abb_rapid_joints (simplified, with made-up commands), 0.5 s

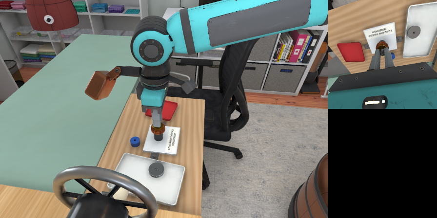R joints -28 28 76 0 76 8, 825 409 832, 0 0 -100, -35 94 0, 13. Camera 587 770 1242, 39 -65 -65, -87 -50 -2
MoveAbsJ [-28.2,28.1,75.8,-0.1,75.9,7.6], v10, fine, tool0;
g_MoveTo 12.8;

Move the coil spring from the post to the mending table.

MoveAbsJ [-27.8,30.8,66.1,-0.1,83.1,7.2], v150, fine, tool0;
g_MoveTo 10.0;
